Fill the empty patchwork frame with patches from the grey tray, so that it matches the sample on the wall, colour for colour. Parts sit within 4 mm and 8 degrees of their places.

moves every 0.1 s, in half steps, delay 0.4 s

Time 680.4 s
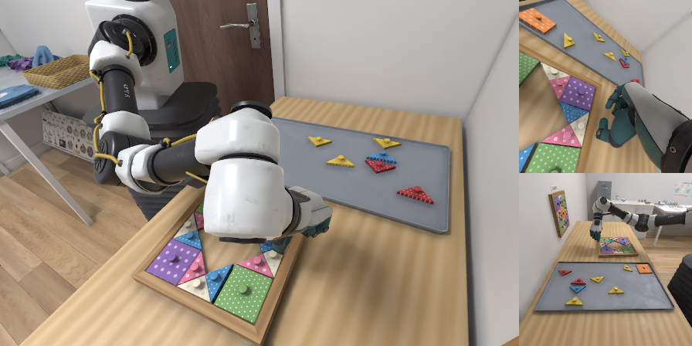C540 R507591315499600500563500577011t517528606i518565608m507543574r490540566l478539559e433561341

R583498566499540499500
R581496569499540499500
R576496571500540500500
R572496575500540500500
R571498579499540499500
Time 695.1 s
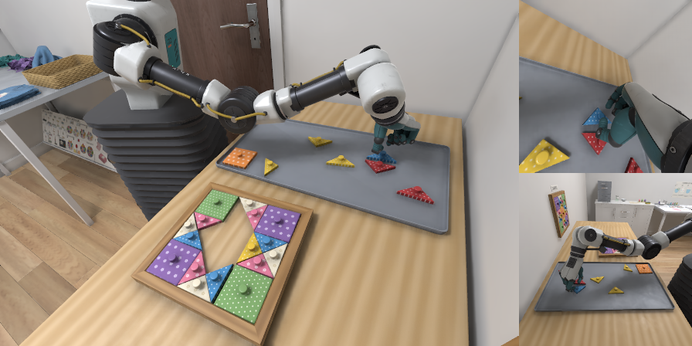C540 R571601381500600500581500558011t518529607i517565608m507543574r490541566l479539559e481568394

R497528503
R497520503
R497508503
hold
hold
Rt500505500i501495500
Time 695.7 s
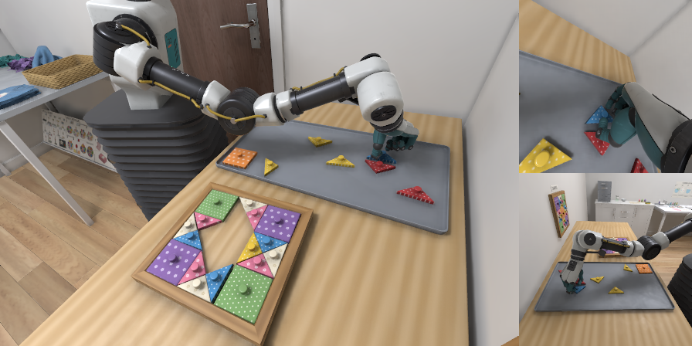C540 R571605381499600500581501558011t518529607i517565608m507543574r490541566l479539559e480569394

hold
Ri501495500
Ri501495500
Rt500497499i500499499
Rt500499499i500499499m500500499r500500499l500500499
R499486501t500501499i500498499m500500497r500500497l500500498
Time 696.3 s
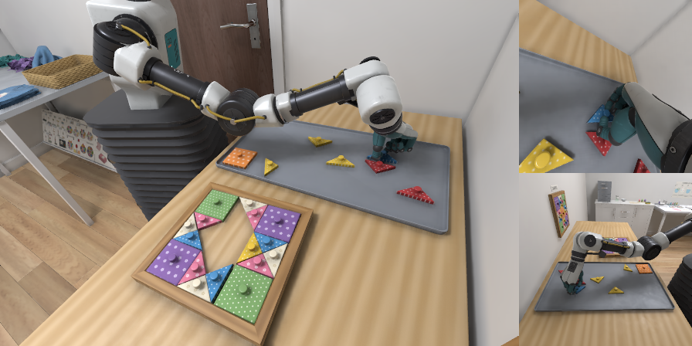C540 R571606381500600500581500558005t518533607i518561608m507543574r490541566l479539559e480569394

R499466501
R494448494500496500500m500500497r500500498l500500498
R487440482500488500500t500501500i500497499r500500498
R479444462500478500500
R473454448500470500500t500501499
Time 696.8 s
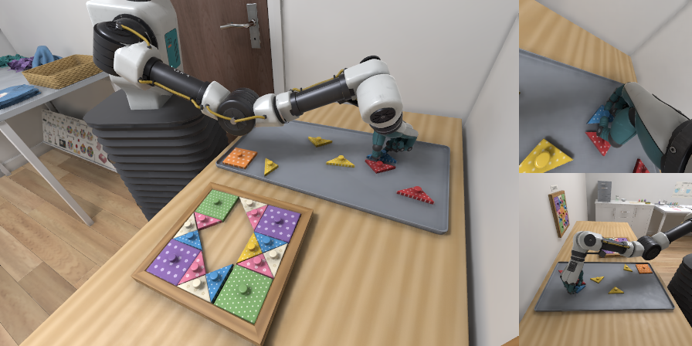C540 R571605381500600500581500558004t518532606i519559608m507544572r490541564l478539558e480569394

R463468432500464500500
R451480422500464500500
R436488414500474500500
R426492412
R422496417500506500500
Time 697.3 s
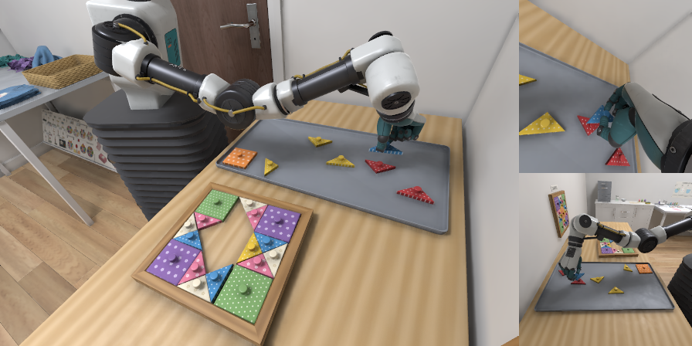C540 R567593372500600500570500571003t518533606i518558608m507544569r490541562l478539556e482561388

R421496426500522500500
R424496441501534501500
R434496456501538501500
R443496466500540500500
R451498476500540500500
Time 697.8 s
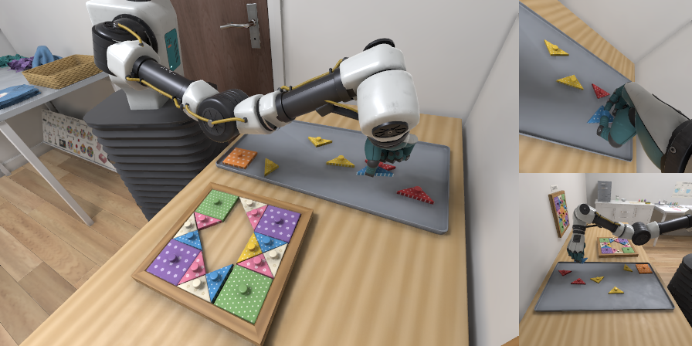C540 R551591350500600499562500578003t518533606i518558608m507544569r490541562l478539556e475560373

R455496480500540500500
R456498482501540501500
R459496484500540500500
R460496486500540500500
R463496489500538500500
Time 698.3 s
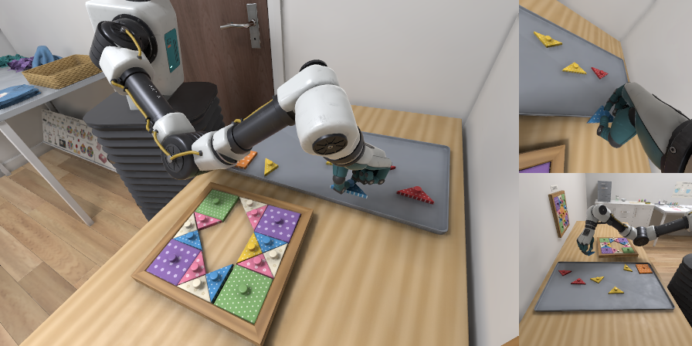C540 R536591340500600499584500554003t518533606i518558608m507544569r490541562l478539556e454574359

R465496487500540500500
R465498490500540500500
R466496492501540499500
R466496492500540500500
R467496493500540500500
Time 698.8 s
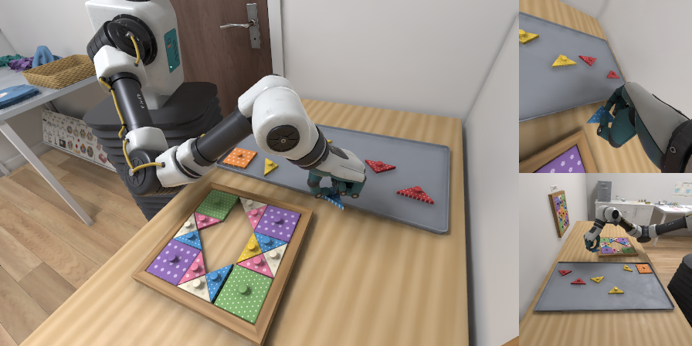C540 R526591336500600500598500522003t518533606i518558608m507544569r490541562l478539556e436577351

R467498493500534500500
R465496493500524500500
R472496494500514500500
hold
hold
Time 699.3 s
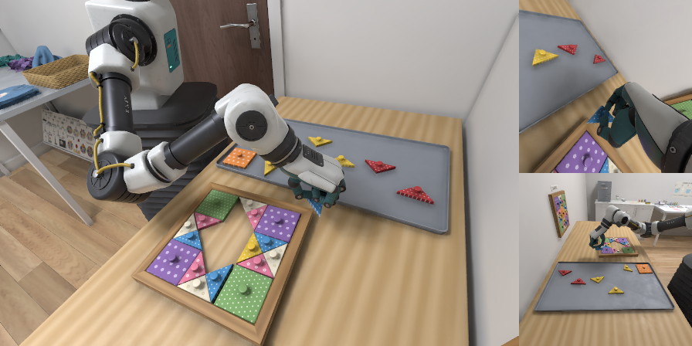C540 R518591333500600500599500487003t518533606i518558608m507544569r490541562l478539556e422575345

R500496503
hold
R497496503
R497498503
Re503506508
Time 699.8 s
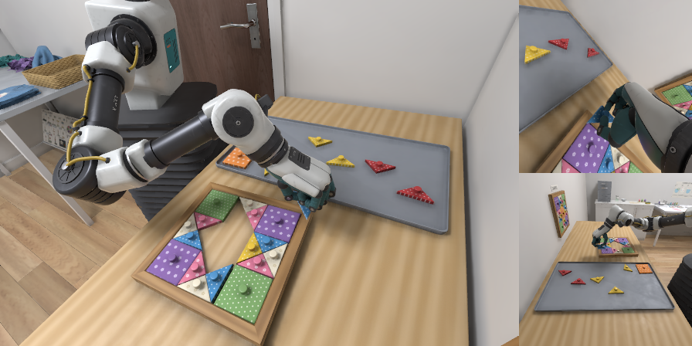C540 R514591332500600500598500478003t518533606i518558608m507544569r490541562l478539556e413568340

R499498501e506510517
Re506508523
R497500503e506508528
Re506504531
Re504500533
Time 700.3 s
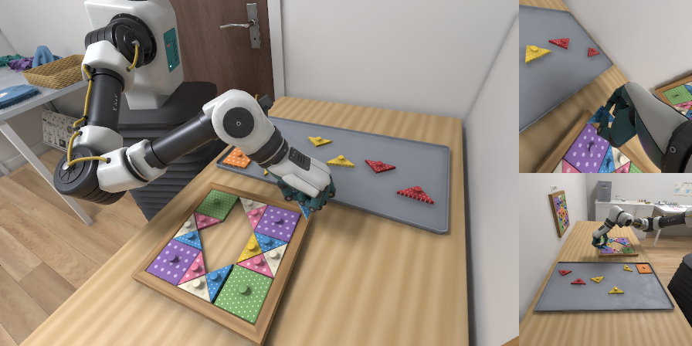C540 R514591332500600500598500478003t518533606i518558608m507544569r490541562l478539556e413568340

Re504496533
Re504492533
Re504488533
Re503484528
Re501482527
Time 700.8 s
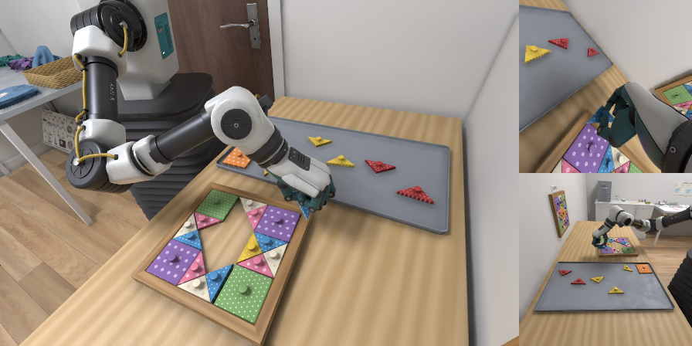C540 R514591332500600500598500478003t518533606i518558608m507544569r490541562l478539556e414568347

R497496503e501484521
Re500484517
Re501488513
R500494503
hold
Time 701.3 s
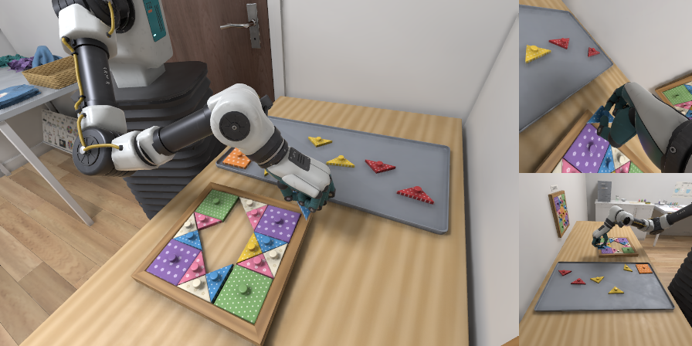C540 R514592332500600500598500478003t518533606i518558608m507544569r490541562l478539556e415565355

hold
hold
hold
R499494501
hold
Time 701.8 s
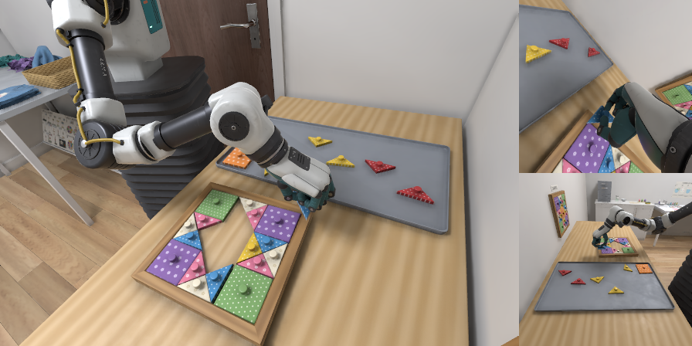C540 R514592332500600500598500478003t518533606i518558608m507544569r490541562l478539556e415563358

R492496503500504500500
R465494507500518500500
R441492511500530500500
R426492517500538500500
R426494517500540500500
R426496517500542500500
R428498516500540500500e429440466
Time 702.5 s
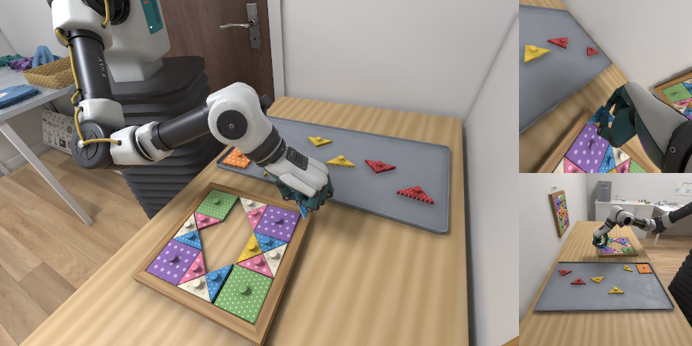C540 R511591332500600500596500474003t518533606i518558608m507544569r490541562l478539556e412563356

R428502516501540501500
R428508516501540501500
R431520516500540500500
R439528516500534500500
R456534513501522501500
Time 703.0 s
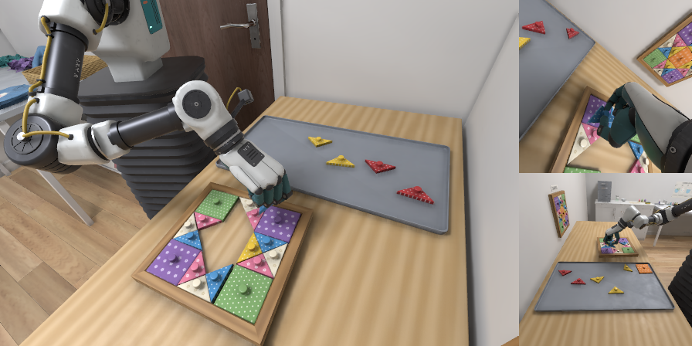C540 R493591336500600500582499442003t518533606i518558608m507544569r490541562l478539556e392553348

R476530507
R492520503
R499506501499500501500
hold
hold
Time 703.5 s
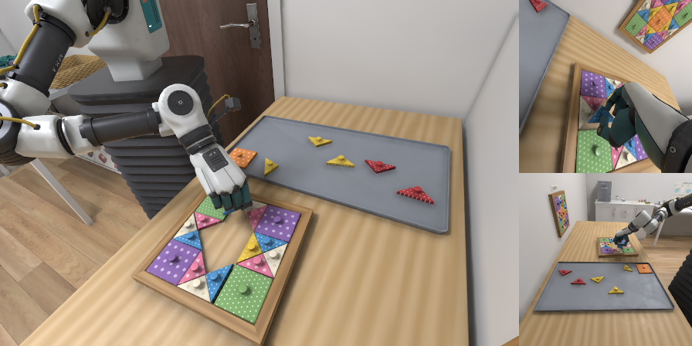C540 R477596339501600500561500421003t518533606i518558608m507544569r490541562l478539556e381544346

hold
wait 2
R503498503
hold
R503498503
hold
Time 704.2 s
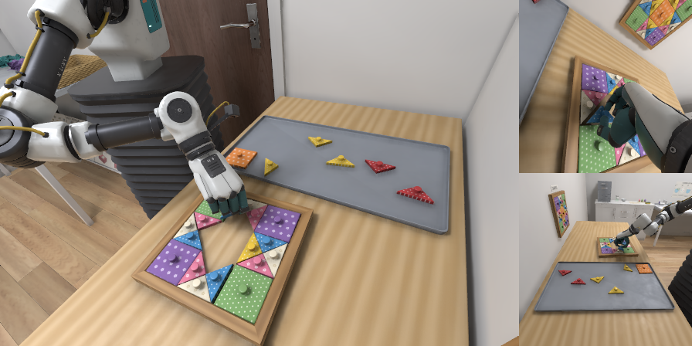C540 R476599339500600500561500420003t518533606i518558608m507544569r490541562l478539556e380549349

hold
R503500503
R504504504
R503510503
R500514503
